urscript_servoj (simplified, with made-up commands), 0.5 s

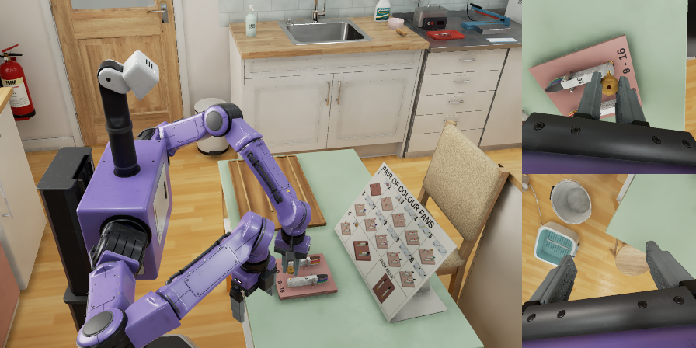R joints 152 78 48 124 -27 -123 129, 383 -317 1052, 0 0 -100, 68 74 0, 94. L joints 127 -16 35 78 -7 -62 136, 496 -54 890, 0 0 -100, -94 34 0, 22. Torso joints 715. Base. Camera 372 -1056 1910, 3 83 -56, 100 -3 1
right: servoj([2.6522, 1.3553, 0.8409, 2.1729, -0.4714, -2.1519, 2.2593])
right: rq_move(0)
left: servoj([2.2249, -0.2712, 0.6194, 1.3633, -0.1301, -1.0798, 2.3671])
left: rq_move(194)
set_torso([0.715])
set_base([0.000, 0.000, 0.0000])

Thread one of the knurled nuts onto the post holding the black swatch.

left: servoj([2.1439, -0.2672, 0.6198, 1.3487, -0.2196, -1.0350, 2.3918])
left: rq_move(254)
set_base([0.000, 0.000, 0.0001])
